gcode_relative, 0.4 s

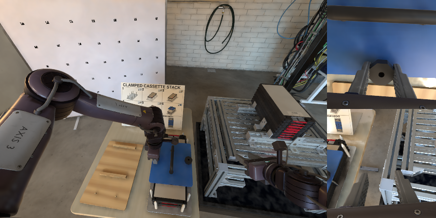R 441 -287 217, 75 16 -65, 21 -98 0, 41. L 486 70 80, 0 0 -100, -100 6 0, 34. Base. Camera 138 4 720, 74 6 -67, 8 -100 0

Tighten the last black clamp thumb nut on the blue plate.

T2 G91 G1 X-0.3 Y0.0 Z-0.2 A-0.1 B0.0 C-10.0 S1.0
